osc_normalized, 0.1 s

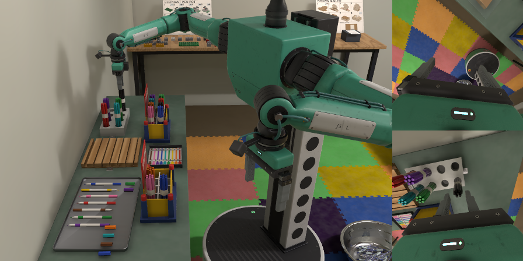R 456 -614 172, 0 0 -100, -40 -92 0, 38. L 436 515 321, 0 0 -100, 0 -100 0, 110. Base. Camera 880 1067 850, -39 -79 -48, -90 44 0

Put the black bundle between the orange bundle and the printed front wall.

[0.000, 0.002, -0.068, 0.000, 0.000, 0.000, 0.30, 0.000, 0.000, 0.000, 0.000, 0.000, 0.000, -1.00, 0.000, 0.000, 0.000]
